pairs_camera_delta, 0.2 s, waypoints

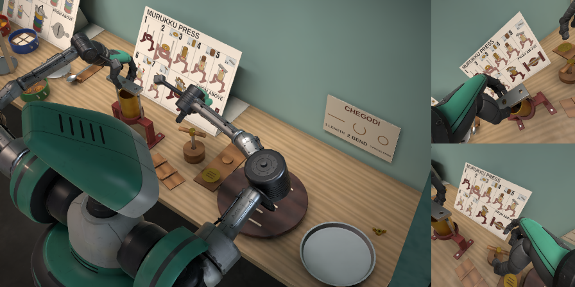R -89 -95 1745, -31 50 81, 46 -67 58, 43, tips 15 7 120, 15 87 120, 6 44 74, -10 40 66, -22 39 60. L -280 -190 1823, 3 68 74, -62 59 -51, 28, tips 15 -26 124, 23 -69 125, 7 -69 125, -10 -42 56, -22 -42 51. Base. Camera 1445, -4 -67 -74

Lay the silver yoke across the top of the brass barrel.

R: position x=+0 y=+1 z=-1 grip=-1 thumb thumb_x=-1 thumb_y=+0 thumb_z=+0 index index_x=+0 index_y=+0 index_z=+0 middle middle_x=+0 middle_y=+0 middle_z=+0 ring ring_x=+0 ring_y=+0 ring_z=+0 little little_x=+0 little_y=+0 little_z=+0 | L: position x=+1 y=-1 z=-2 rotation rx=+0.1 ry=+0.0 rz=+0.0 grip=-15 thumb thumb_x=+2 thumb_y=-25 thumb_z=-8 index index_x=-2 index_y=+13 index_z=-4 middle middle_x=-1 middle_y=+12 middle_z=-4 ring ring_x=+0 ring_y=+0 ring_z=+0 little little_x=+1 little_y=+1 little_z=+1
